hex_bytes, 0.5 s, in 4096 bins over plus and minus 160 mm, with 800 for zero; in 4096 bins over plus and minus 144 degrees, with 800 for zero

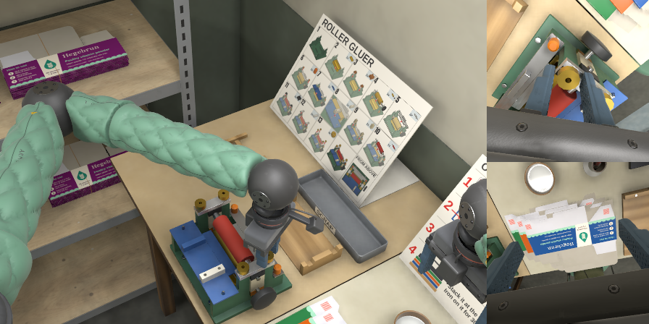R 335 800 476, 0 100 0, 49 0 -87, 110. L 60 962 660, 0 100 0, -54 -1 -84, 30. Base. Camera 1103, 1 73 69, 100 -1 0

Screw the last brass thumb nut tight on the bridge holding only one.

8008008008008008000007FC7FD8028008034ABB93800800800
